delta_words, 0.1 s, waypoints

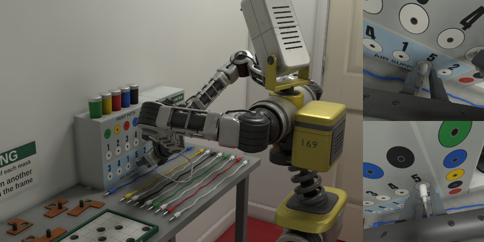R -123 619 1726, -73 57 36, 54 16 83, 24. L -154 700 1677, -62 56 55, 51 -25 82, 24. Base. Camera 756, 0 31 95, 100 0 0

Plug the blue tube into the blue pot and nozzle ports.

R right 10 up 7 near 5 tipaway 0 L right 8 up 7 near 8 tipaway 0 B500500500
